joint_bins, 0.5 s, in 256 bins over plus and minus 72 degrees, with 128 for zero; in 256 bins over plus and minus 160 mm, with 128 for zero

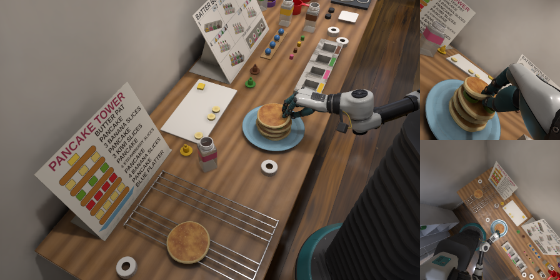R joints -34 17 117 -57 -38 80, 341 -355 954, 50 -29 -82, 71 -41 58, 0, tips 14 36 126, 24 50 125, 7 51 127, -10 40 64, -21 39 58. Torso joints 455. Base. Camera 658 367 1760, -5 -63 -77, -99 13 -4

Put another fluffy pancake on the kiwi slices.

128 128 128 128 128 128 0 128 128 128 128 128 128 128 128 128 128 128 128 128 128 128 128 128 128 128
